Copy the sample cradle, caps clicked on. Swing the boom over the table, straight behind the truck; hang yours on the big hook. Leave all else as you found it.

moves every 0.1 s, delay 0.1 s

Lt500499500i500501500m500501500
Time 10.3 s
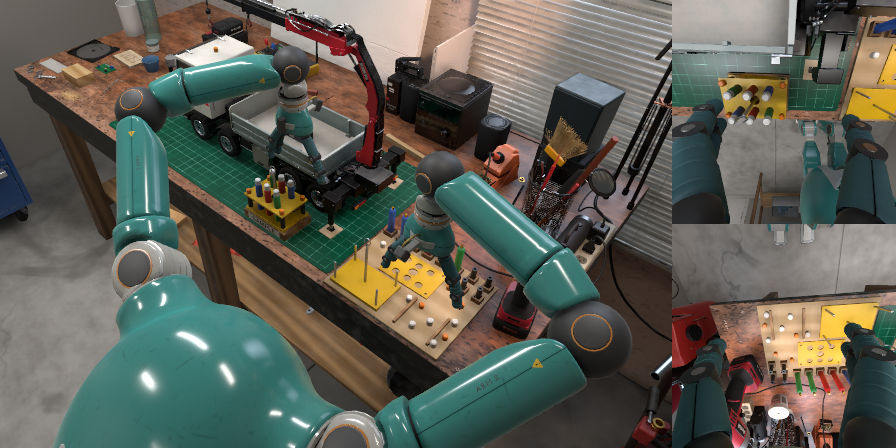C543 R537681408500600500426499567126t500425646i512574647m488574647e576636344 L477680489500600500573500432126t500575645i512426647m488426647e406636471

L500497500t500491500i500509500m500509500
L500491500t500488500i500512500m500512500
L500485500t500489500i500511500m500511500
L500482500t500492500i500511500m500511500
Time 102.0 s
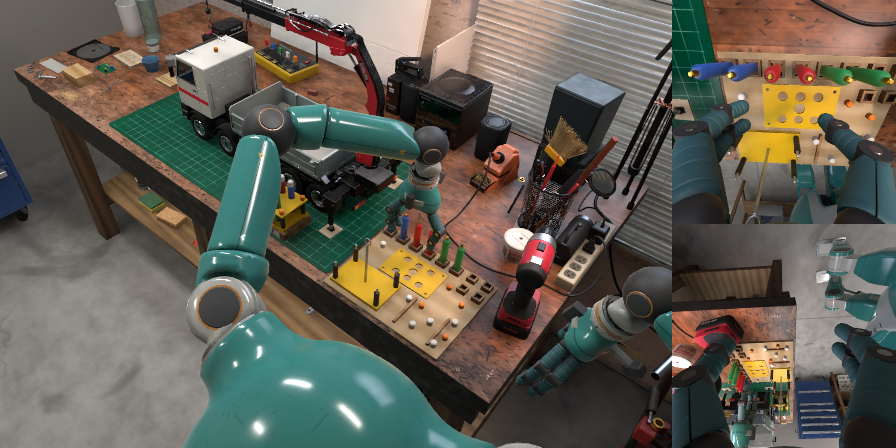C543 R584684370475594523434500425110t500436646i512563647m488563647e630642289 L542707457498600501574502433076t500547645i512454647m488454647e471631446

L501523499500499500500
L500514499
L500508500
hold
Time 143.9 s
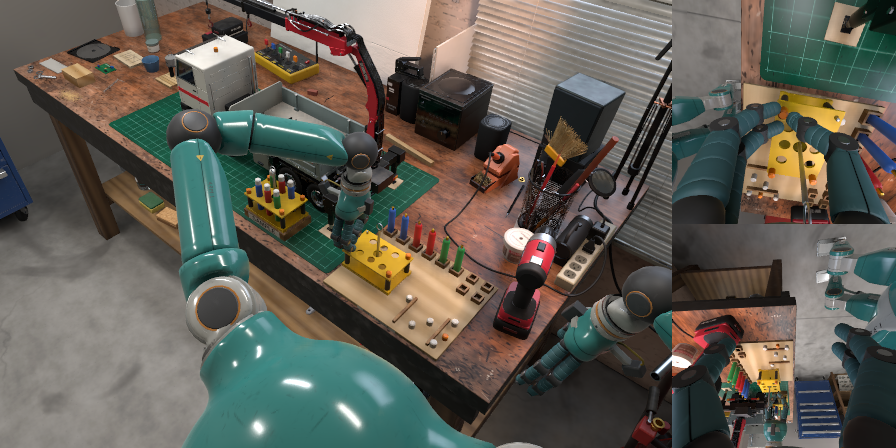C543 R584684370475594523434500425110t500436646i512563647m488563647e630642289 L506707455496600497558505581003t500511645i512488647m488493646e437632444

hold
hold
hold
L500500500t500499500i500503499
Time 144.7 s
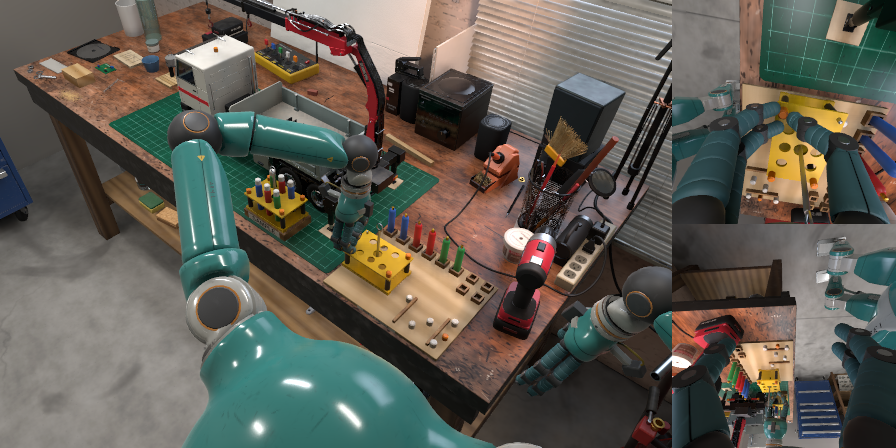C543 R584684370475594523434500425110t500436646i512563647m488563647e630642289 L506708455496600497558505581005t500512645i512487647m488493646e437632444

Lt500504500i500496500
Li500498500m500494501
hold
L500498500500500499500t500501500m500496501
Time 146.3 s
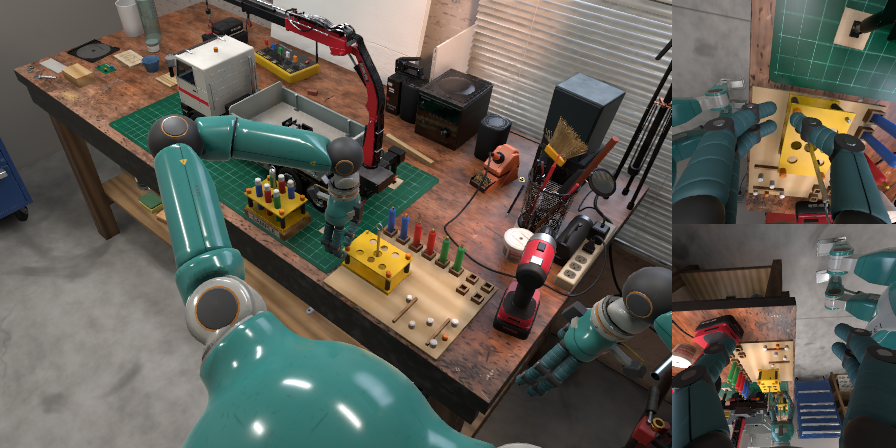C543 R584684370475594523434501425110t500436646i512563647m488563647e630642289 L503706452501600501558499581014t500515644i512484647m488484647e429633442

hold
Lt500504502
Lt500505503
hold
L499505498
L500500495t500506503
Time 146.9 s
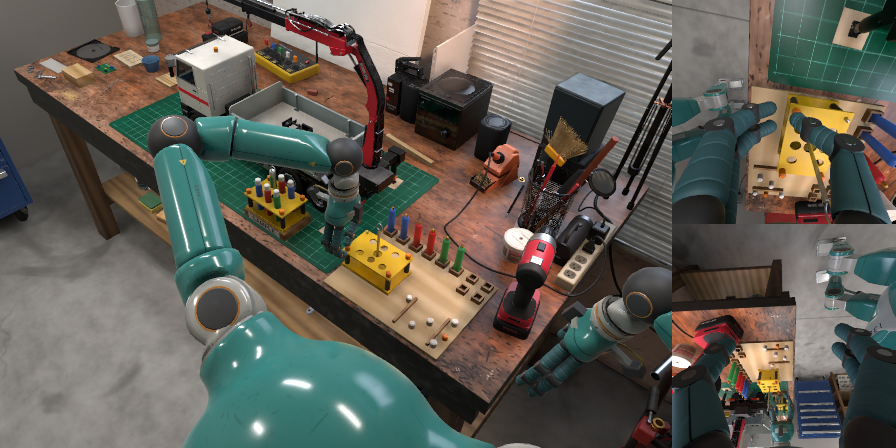C543 R584684370475594523434500425110t500436646i512563647m488563647e630642289 L503705452501600501558498581014t500516645i512484647m488484647e429633442

L502495488499498501500
L507494475499495501500t500504502
L510495464499493501500t500499500e512489500
L512497457500493500500t500497499e516488500
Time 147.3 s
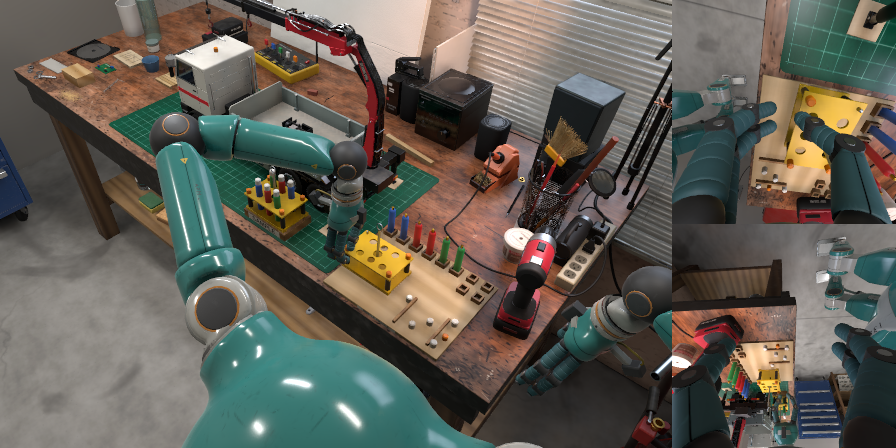C543 R584684370475594523434501425110t500436646i512563647m488563647e630642289 L505703442500600500553500585019t500521647i512484647m488484647e432630442

L514499453500492500500t500497498e522486500
L517500453500491500500e529485501
L521500456500491500500t500499499e537484500
L528500460500492500500e545484499
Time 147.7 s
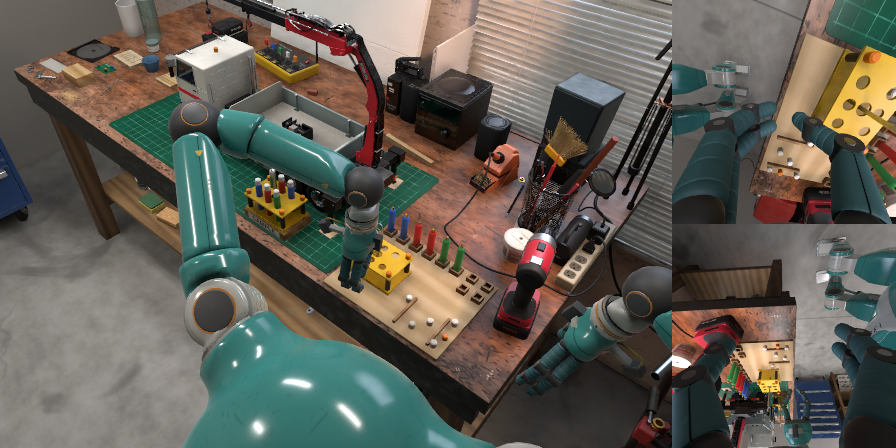C543 R584684370475594523434501425110t500436646i512563647m488563647e630641289 L513703422500600501542499591016t500517646i512484647m488484647e444624442

L534501465499491500500e551485496
L541500473499491500500
L545500480500491500500
L548501486500492500500
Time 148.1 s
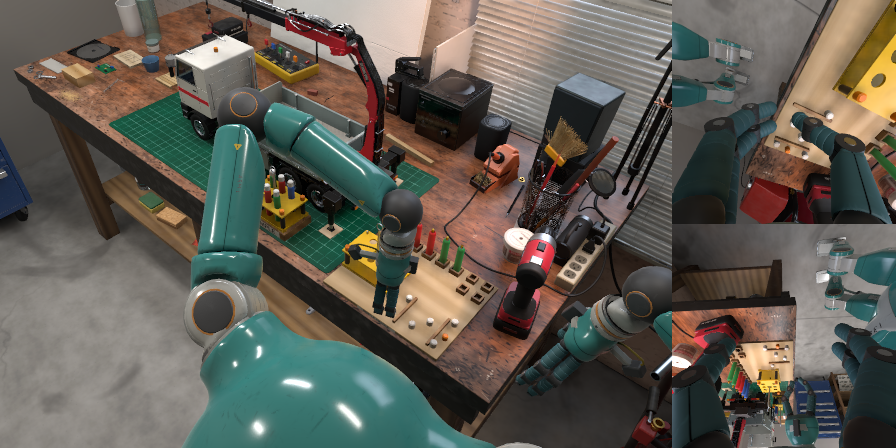C543 R584684370475594523434500425110t500436646i512563647m488563647e630642289 L530703410500600501530500595016t500517645i512484647m488484647e467618440

L549503490500492499500
L547508493500492499500
L541513495500492499500e540507489
L531519496500493499500e532509491
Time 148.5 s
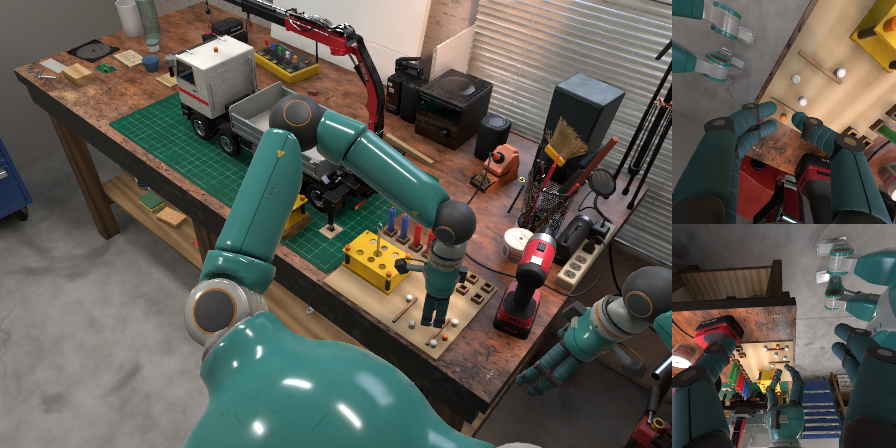C543 R584684370475594523434501425110t500436646i512563647m488563647e630642289 L550706406499600500519500598016t500517645i512484647m488484647e487621435

L520522497500495499500e523511495
L509521499e514511499
L504515500500499499500e507506500
L500510500
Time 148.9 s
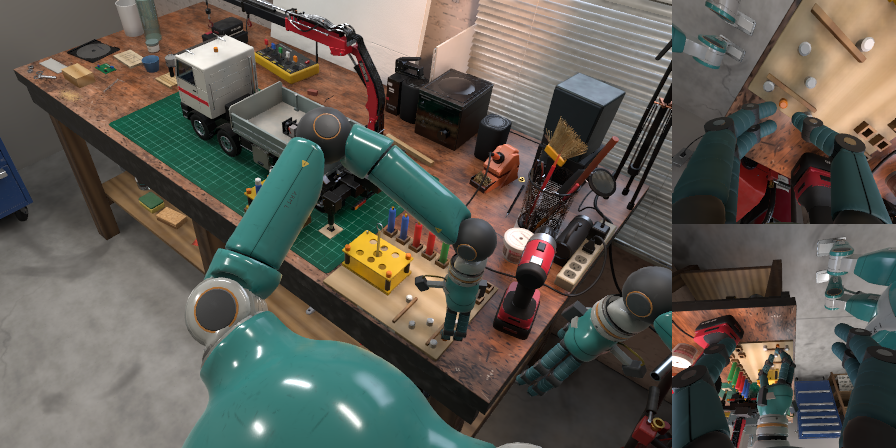C543 R584684370475594523434501425110t500436646i512563647m488563647e630642289 L556715405500600500514500599016t500517645i512484647m488484647e494624434

L500506500
hold
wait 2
L499501500
L499503501
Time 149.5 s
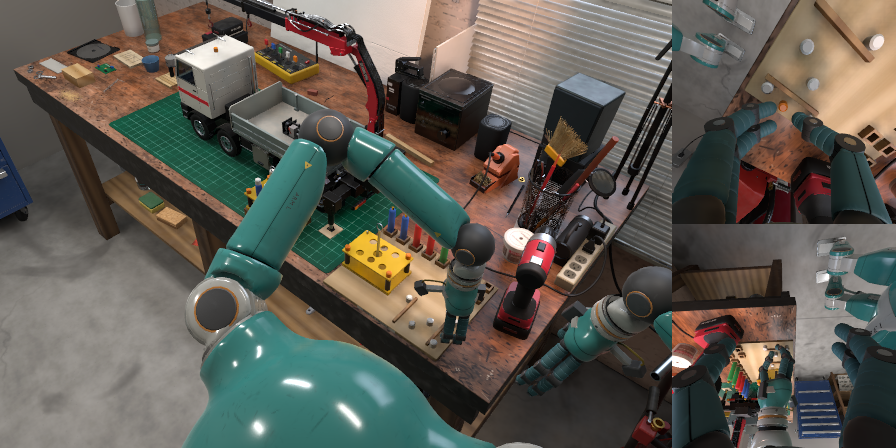C543 R584684370475594523434500425110t500436646i512563647m488563647e630642289 L556716405500600500514500599016t500517645i512484647m488484647e495625434

L500505501
L501505500
L500505500
L500505500
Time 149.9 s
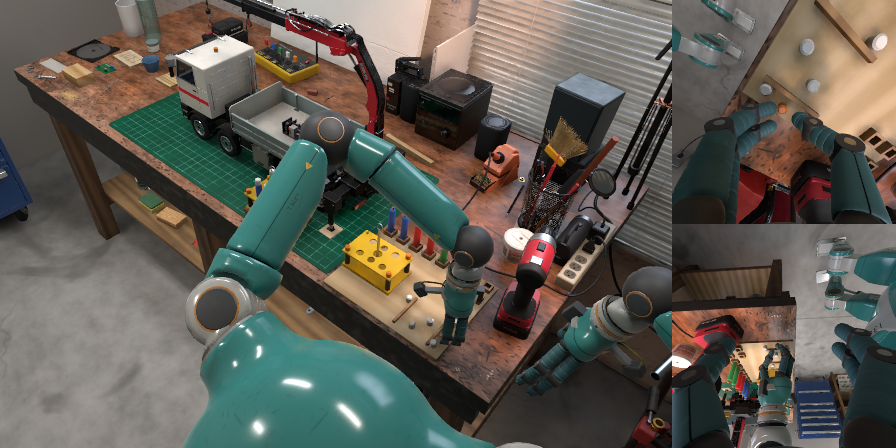C543 R584684370475594523434500425110t500436646i512563647m488563647e630642289 L556718405500600500514500599016t500517645i512484647m488484647e495626435

L500506500
L500506500
L500506501
L500505500
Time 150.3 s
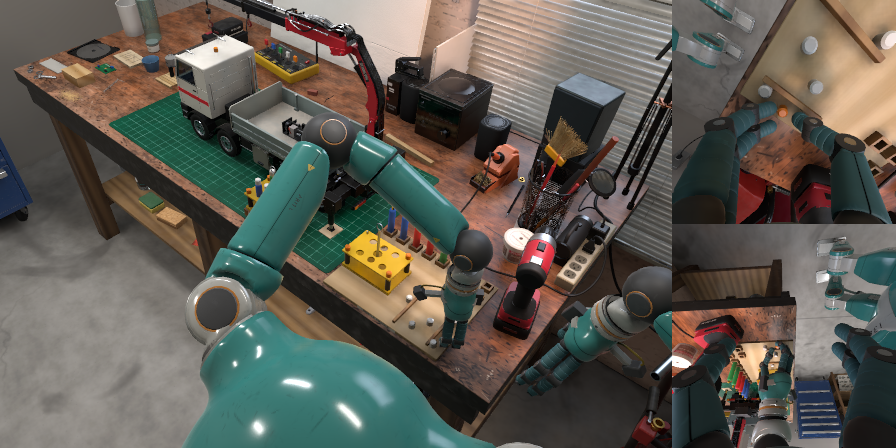C543 R584684370475594523434500425110t500436646i512563647m488563647e630642289 L556721405500600500514500599016t500517645i512484647m488484647e496627435

L500504500
L500500500
hold
hold
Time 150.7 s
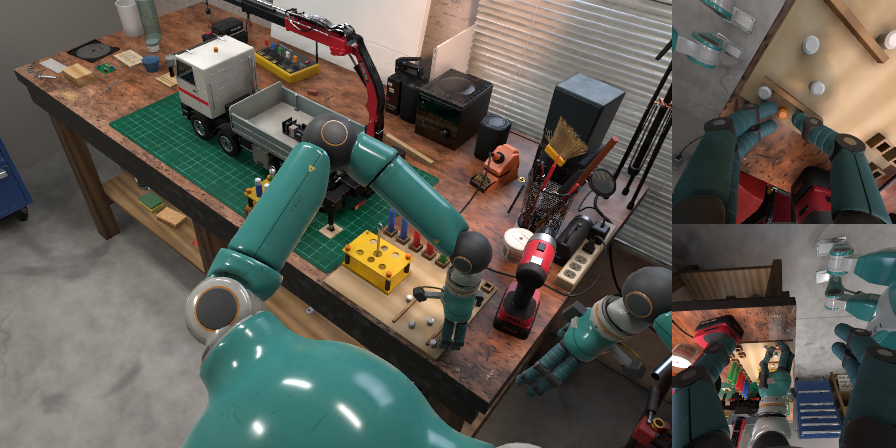C543 R584684370475594523434500425110t500436646i512563647m488563647e630642289 L556721405500600500514500599016t500517645i512484647m488484647e496628435

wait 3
Lt500495500i500505500m500505500
hold
L500500501t500495500i500506500m500505500
Lt500495500i500506500m500505500
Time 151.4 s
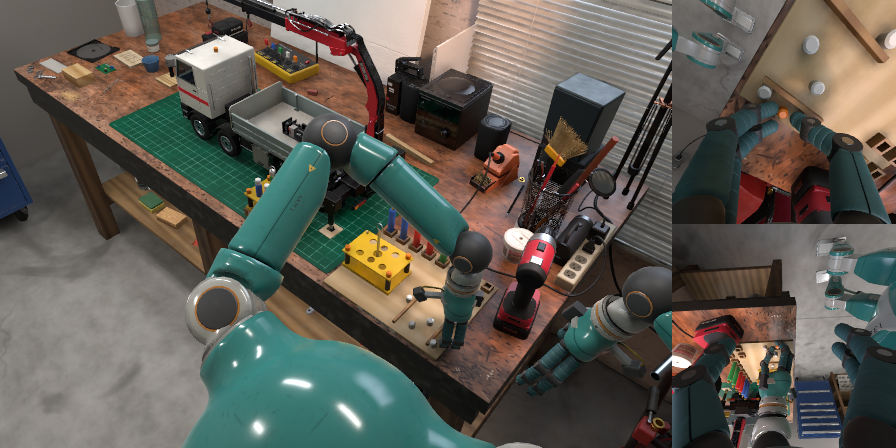C543 R584684370475594523434500425110t500436646i512563647m488563647e630642289 L556721405500600500514500599008t500513645i512488647m488488647e496628435

Lt500499500i500501500m500505500
Lm500505500
Lt500497499i500504499m500501499
Lt500495498i500505498m500501499
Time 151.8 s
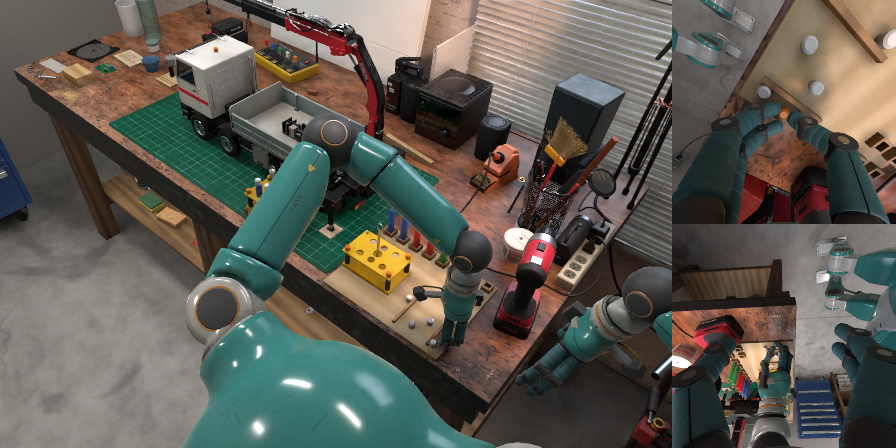C543 R584684370475594523434500425110t500436646i512563647m488563647e630642289 L556721406500600500514500599005t500512646i512488647m488493647e496628435

L499496500
L499487500
L500475499t500497499
L501465499
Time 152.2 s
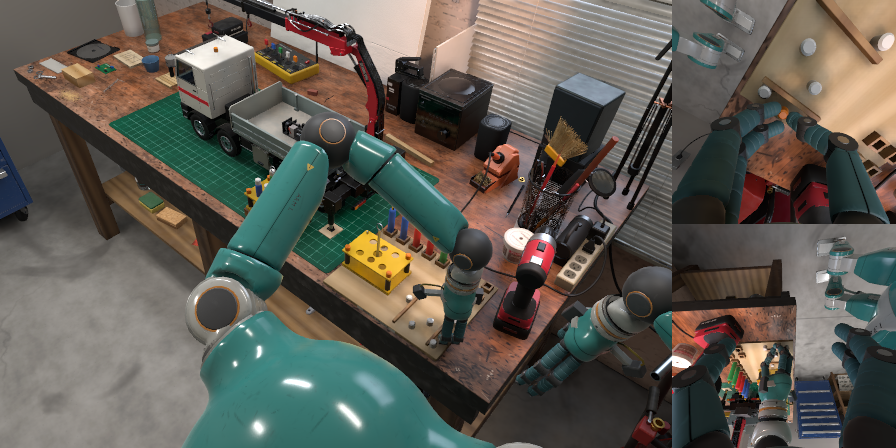C543 R584684370475594523434500425110t500436646i512563647m488563647e630642289 L555717406500600500514500599003t500511645i512489647m488493646e494625435

L500456500500501500500
L499450502500502501500
L498449506500504501500
L496450513499506501500
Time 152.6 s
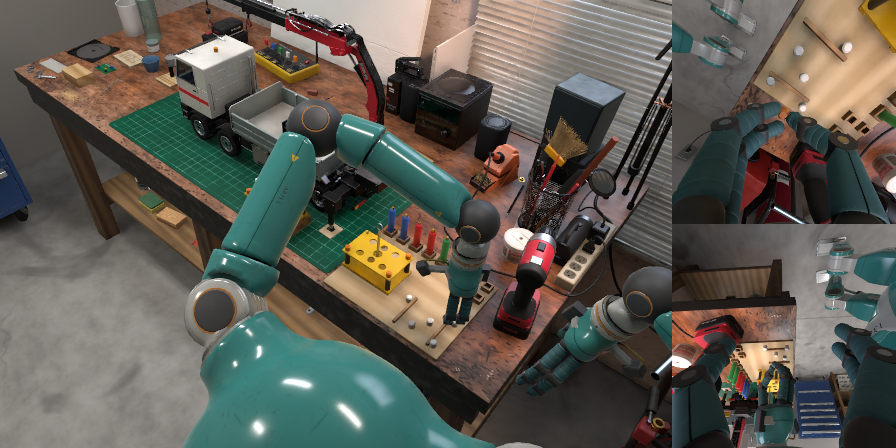C543 R584684370475594523434500425110t500436646i512563647m488563647e630642289 L555698406500600500516500599003t500511645i512489647m488493646e488617433

L492457524499506501500
L488467535499506501500e476495506
L485479543499507501500e475500509
L483491547499507501500
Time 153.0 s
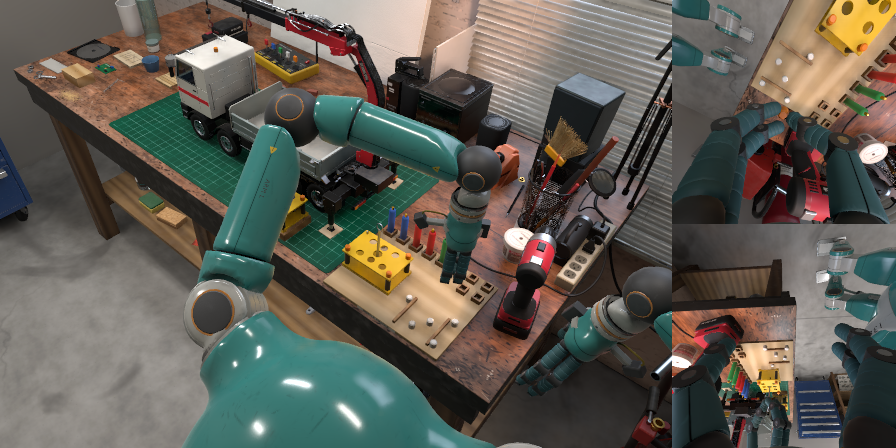C543 R584684370475594523434500425110t500436646i512563647m488563647e630641289 L551681418499600499525501597003t500511645i512489647m488493646e478615435

L481498548500507501500
L478500548500506500500
L475500546500506500500
L472500545500507501500
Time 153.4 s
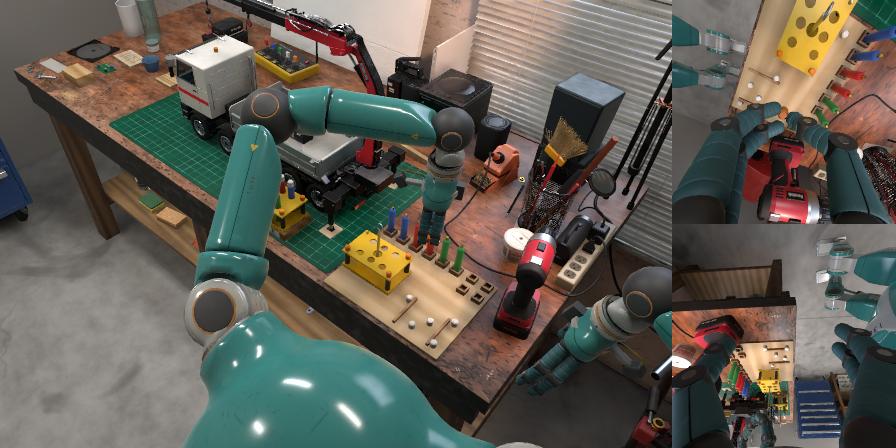C543 R584684370475594523434500425110t500436646i512563647m488563647e630642289 L542680439499600498534502594003t500511645i512489647m488493646e467620441

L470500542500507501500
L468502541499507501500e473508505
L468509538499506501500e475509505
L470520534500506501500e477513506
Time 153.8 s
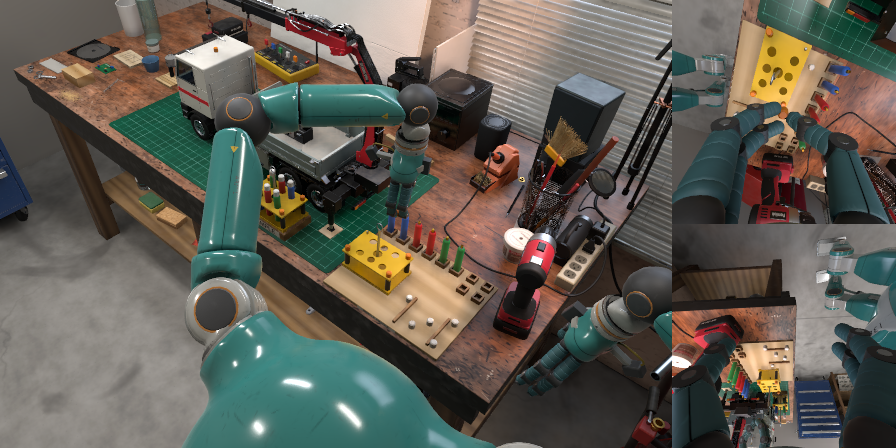C543 R584684370475594523434500425110t500436646i512563647m488563647e630642289 L528680457497600497544504590003t500511645i512489647m488493646e455625444

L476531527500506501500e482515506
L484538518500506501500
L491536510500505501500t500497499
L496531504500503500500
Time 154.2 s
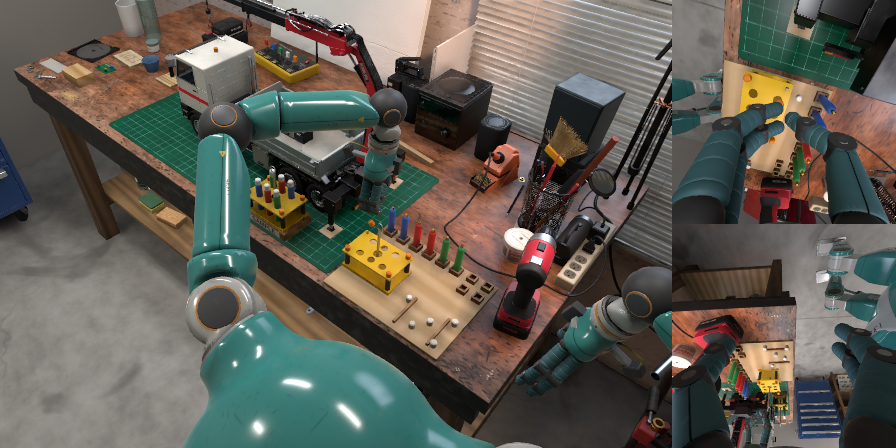C543 R584684370475594523434500425110t500436646i512563647m488563647e630642289 L519694467495600497551505586000t500509645i512492646m488493646e450631447

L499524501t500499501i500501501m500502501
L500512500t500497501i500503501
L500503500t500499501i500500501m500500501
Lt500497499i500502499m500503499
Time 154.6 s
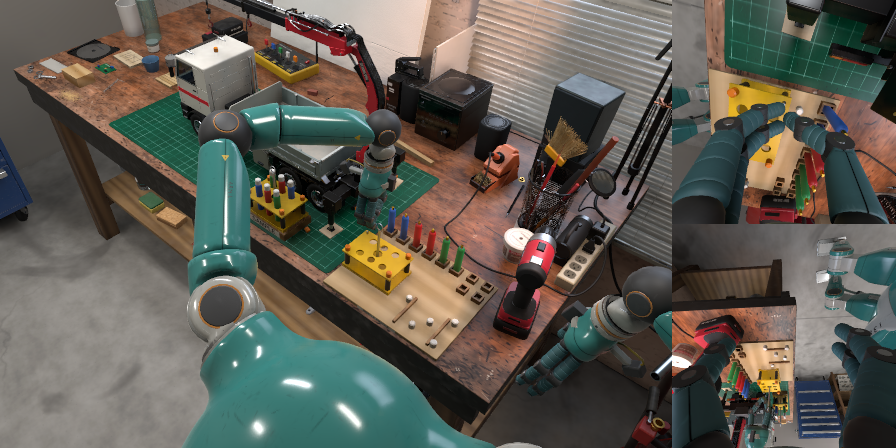C543 R584684370475594523434500425110t500436646i512563647m488563647e630642289 L518702468495600497553505585000t500507645i512494647m488495647e450634448

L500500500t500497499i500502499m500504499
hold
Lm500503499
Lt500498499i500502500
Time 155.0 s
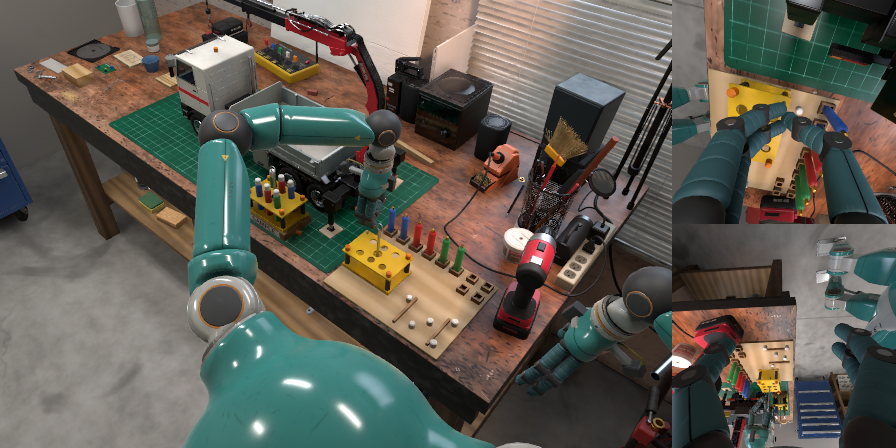C543 R584684370475594523434500425110t500436646i512563647m488563647e630642289 L518702468496600497553505585000t500506645i512495646m488496647e450634448

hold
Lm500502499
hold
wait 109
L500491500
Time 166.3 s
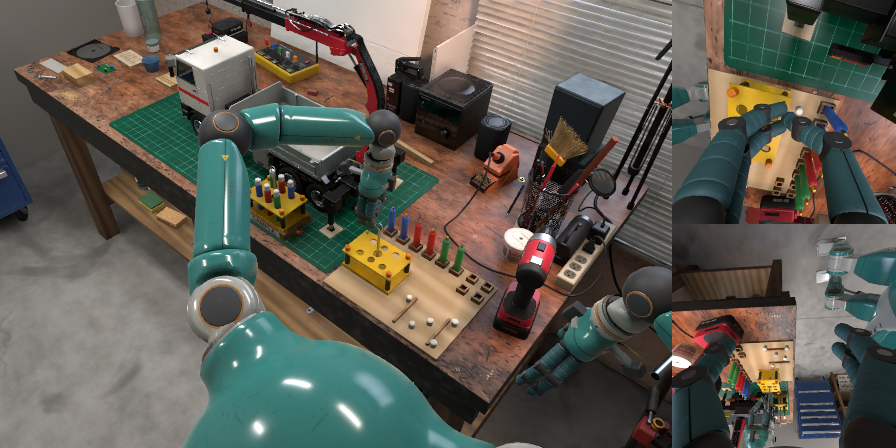C543 R584684370475594523434500425110t500436646i512563647m488563647e630642289 L518702468496600497552505585000t500506645i512495646m488496647e450634448

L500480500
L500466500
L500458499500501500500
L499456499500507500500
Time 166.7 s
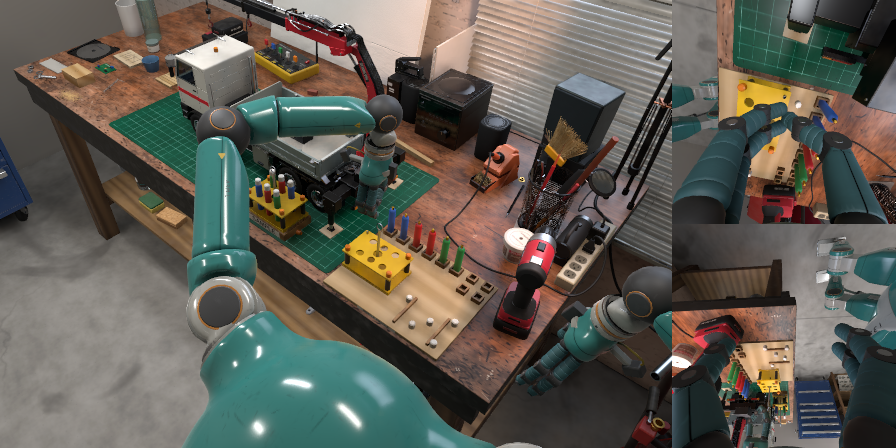C543 R584684370475594523434500425110t500436646i512563647m488563647e630642289 L518689468496600497553504585000t500506645i512495646m488496647e449630446

L499459499500514500500
L498466499500523500500t500501500i500498500m500499500e503487494
L497472498500529501500t500506500i500493500m500493500e502490495
L496474496500532500500t500510500i500490500m500489500e499494497
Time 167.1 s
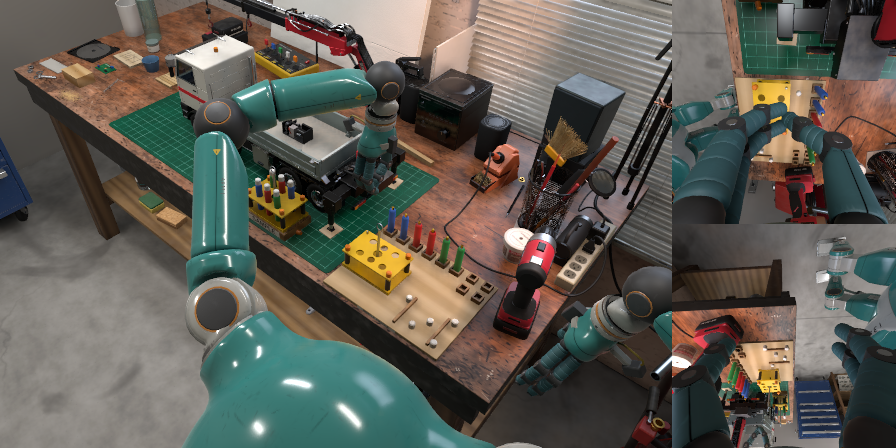C543 R584684370475594523434500425110t500436646i512563647m488563647e630642289 L517674467495600499576505565000t500507645i512494646m488495647e450625444

L494475495500533500500e496495497
L491478494500534500500e492495496
L488480492499534500500
L485482489499533500500
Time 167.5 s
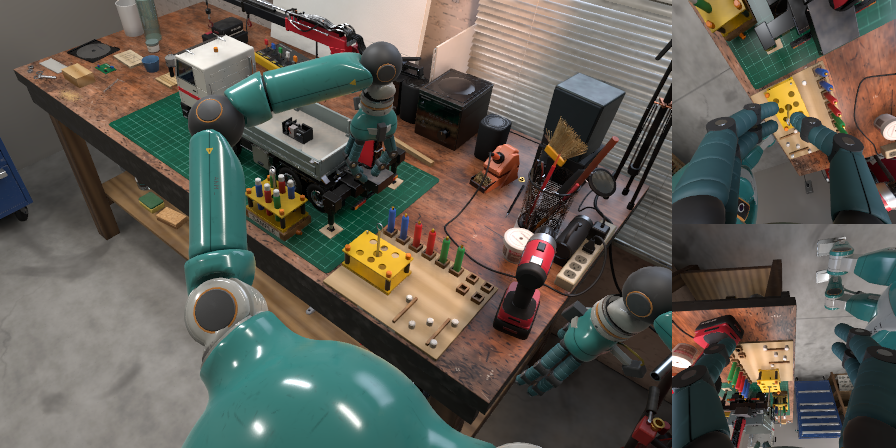C543 R584684370475594523434500425110t500436646i512563647m488563647e630642289 L513664464496600501598504520013t500516645i512486647m488486647e447623442

L483486488500533500500
L481492487500533500500
L479496486499533501500
L477499487499533501500
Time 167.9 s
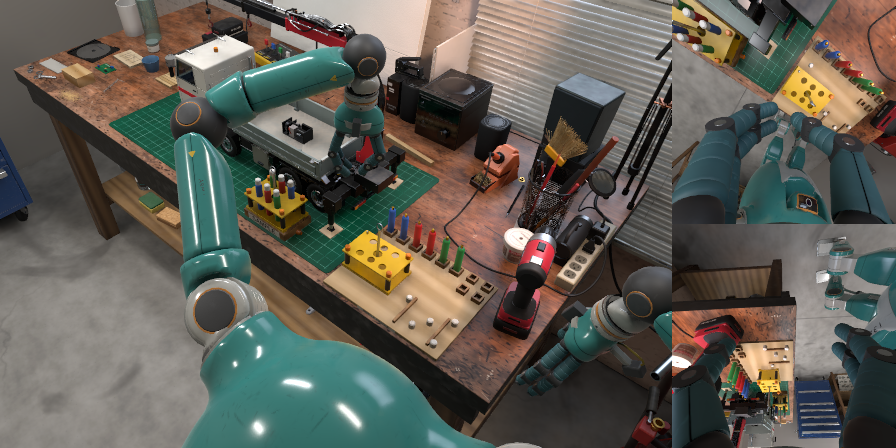C543 R584684370475594523434500425110t500436646i512563647m488563647e630642289 L505660459496600503596504472014t500516645i512485647m488485647e439625441

L476500490499533500500e475505495
L476500495499533500500e475506494
L476500500499533500500e478508495
L477501507499534500500e481509496
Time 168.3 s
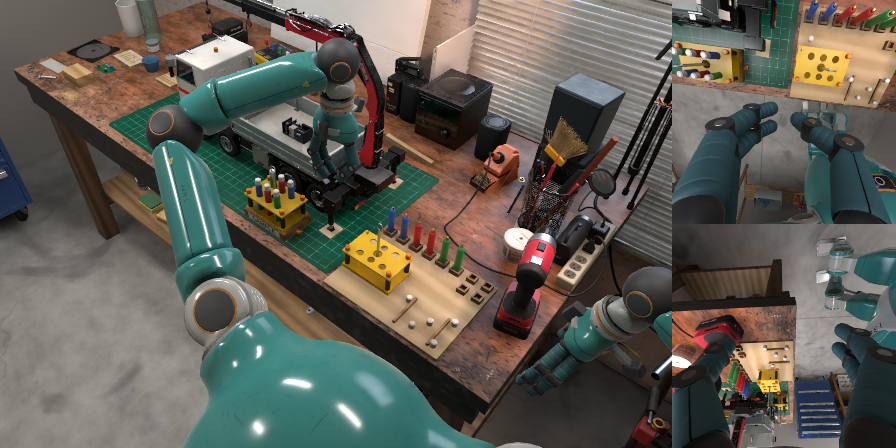C543 R584684370475594523434500425110t500436646i512563647m488563647e630642289 L495659456498600504571504430014t500516645i512485647m488485647e428628439

L479500514499534500500
L482500518500533500500
L485501521500533500500
L488503522500534501500
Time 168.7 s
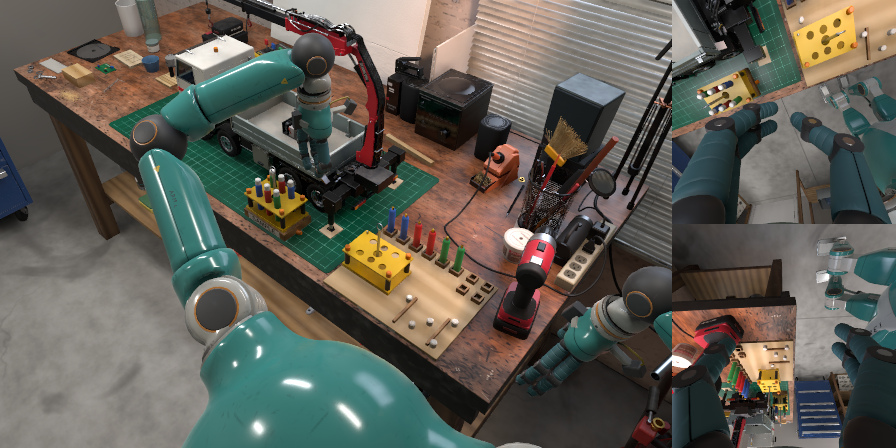C543 R584684370475594523434501425110t500436646i512563647m488563647e630642289 L487660463500600504529504404014t500516645i512485647m488485647e423631438

L489506522500533501500
L490510520500533500500
L491515518500534500500e494505499
L493519515500534500500e493505498
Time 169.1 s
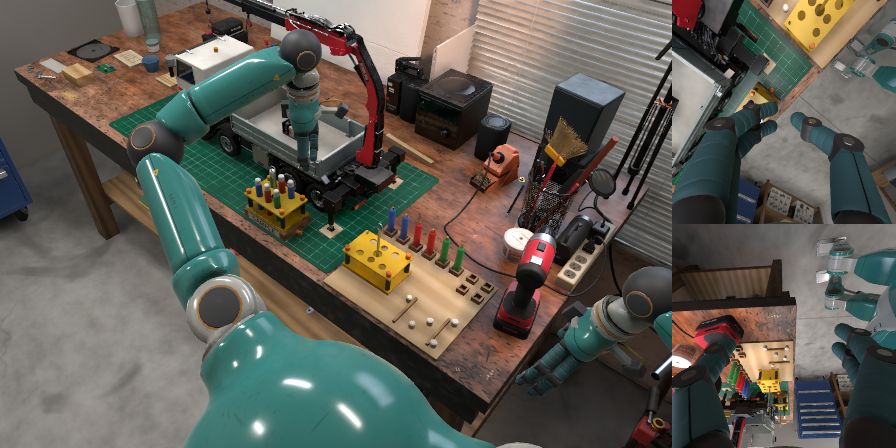C543 R584684370475594523434500425110t500436646i512563647m488563647e630642289 L482664472501600503480504402014t500516645i512485647m488485647e421634438

L495521512500533500500e493507499
L496524509500533500500e494508500
L497525506500534500500e493507499
L498526504500533500500e494507499
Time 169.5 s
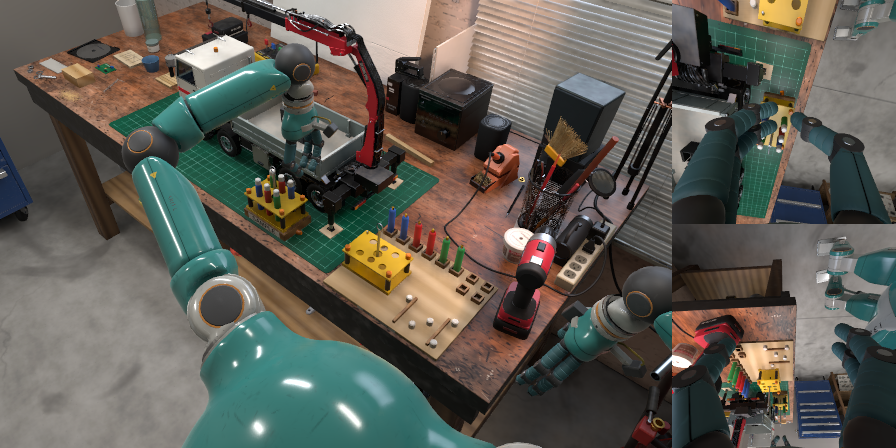C543 R584684370475594523434500425110t500436646i512563647m488563647e630642289 L480674476502600502435503424014t500516645i512485647m488485647e418637438

L499528503500530500500e494510500
L499539501500519500500
L500549501
L500554500
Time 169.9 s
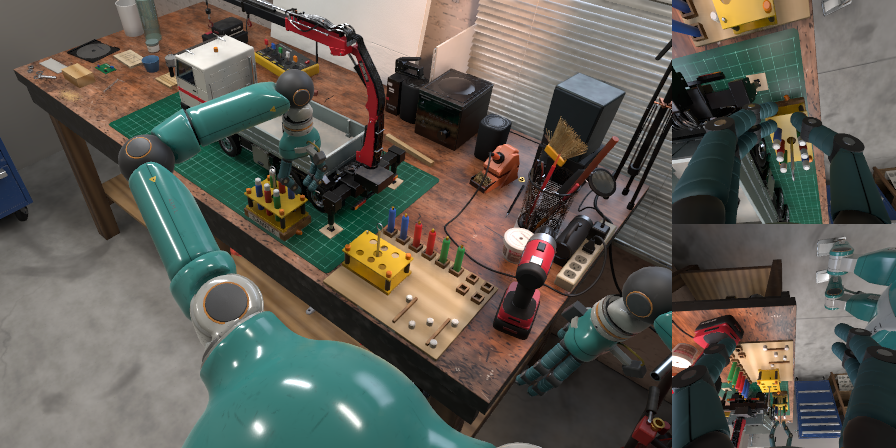C543 R584684370475594523434500425110t500436646i512563647m488563647e630642289 L480690477503600502416503445014t500516645i512485647m488485647e415642438

L500553500
L500548500
L500542500
L500532500
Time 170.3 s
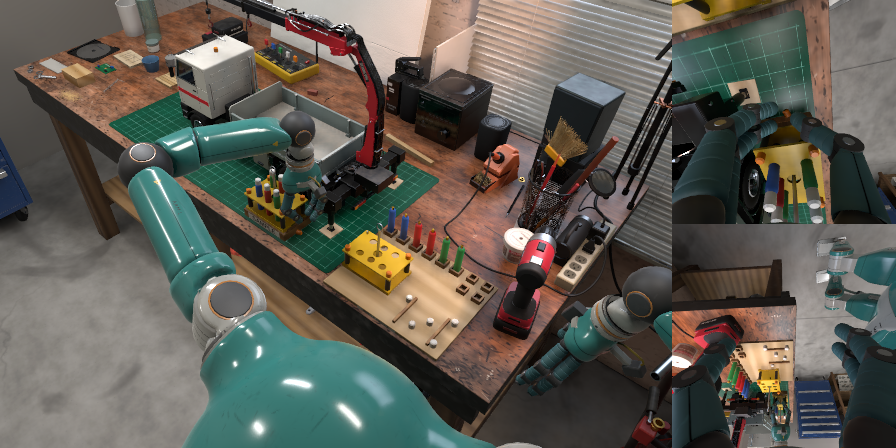C543 R584684370475594523434500425110t500436646i512563647m488563647e630642289 L480711477502600502416503445014t500516645i512485647m488485647e414646439

L500524500
L500516499
L500509500
L500503500
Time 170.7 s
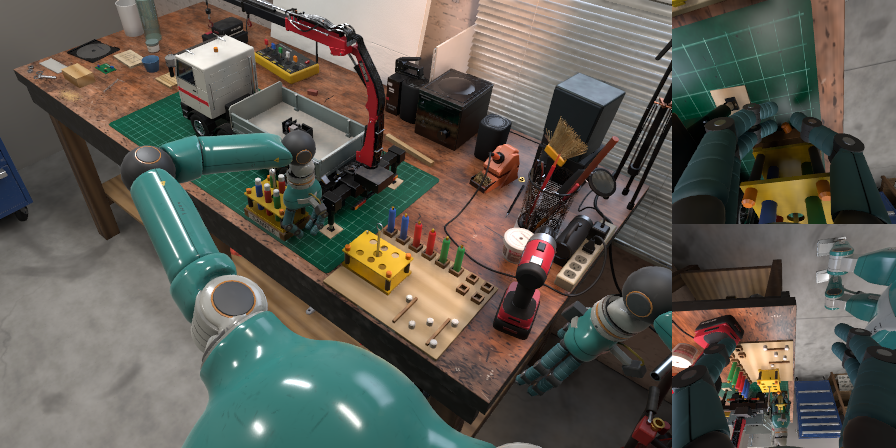C543 R584684370475594523434500425110t500436646i512563647m488563647e630642289 L480719477502600502416503445014t500516645i512485647m488485647e415647439

L500501500
hold
hold
L498501502
L497503504
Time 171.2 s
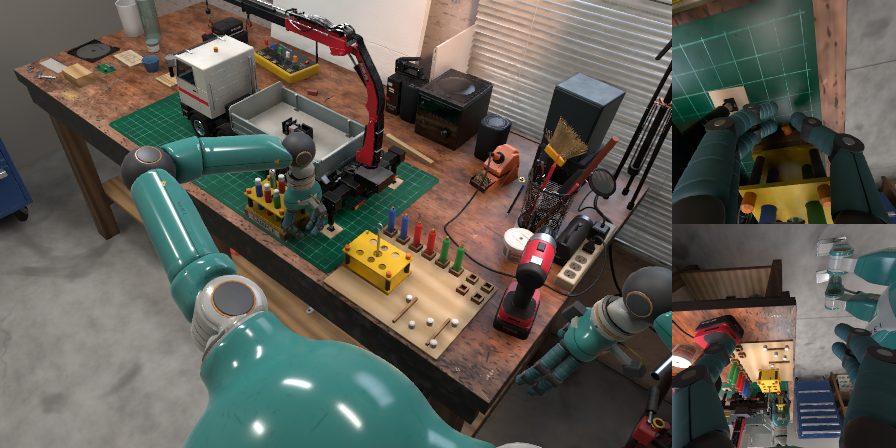C543 R584684370475594523434500425110t500436646i512563647m488563647e630642289 L480719477503600502416503445014t500516645i512485647m488485647e415648439

L496505505e498505500
L496505505e496513501
L496503504e494520501
L496502503e493521500
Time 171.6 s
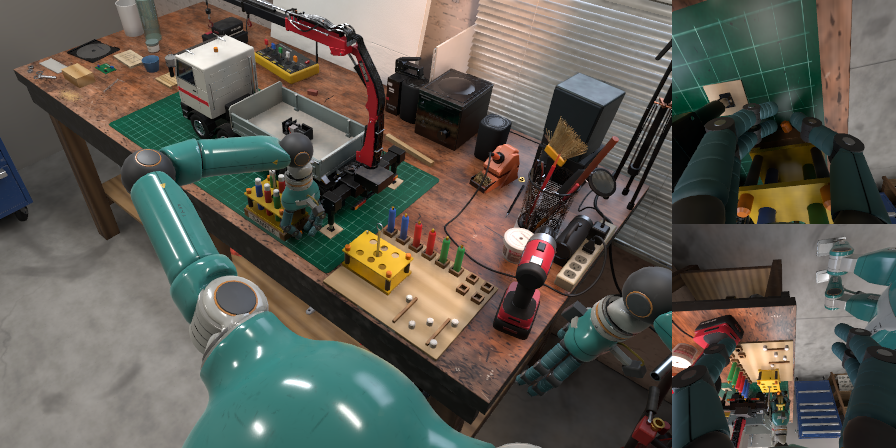C543 R584684370475594523434501425110t500436646i512563647m488563647e630641289 L478721479503600502416503445014t500516645i512485647m488485647e413652440

Le496514500
hold
hold
hold
